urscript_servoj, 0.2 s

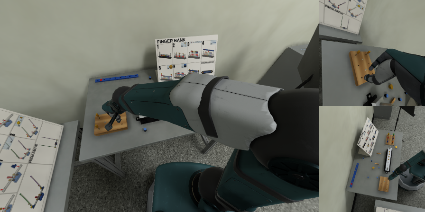R joints -58 0 123 20 0, 298 404 932, 0 -1 -100, 53 85 -1, 8, tips 15 30 124, 15 63 126, 6 44 74. Torso joints 480. Base. Head 5 53. Camera 14 179 1424, 61 5 -79, 8 -100 0
servoj([-1.0065, 0.0053, 2.1413, 0.3556, -0.0080])
rq_move(233)
set_thumb([0.015, 0.030, 0.124])
set_index([0.015, 0.063, 0.126])
set_middle([0.006, 0.044, 0.074])
set_torso([0.480])
set_base([0.000, 0.000, 0.0000])
set_head([0.0787, 0.9186])

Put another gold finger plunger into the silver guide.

servoj([-1.0826, 0.1406, 2.0047, 0.3499, 0.0000])
set_middle([0.006, 0.044, 0.073])
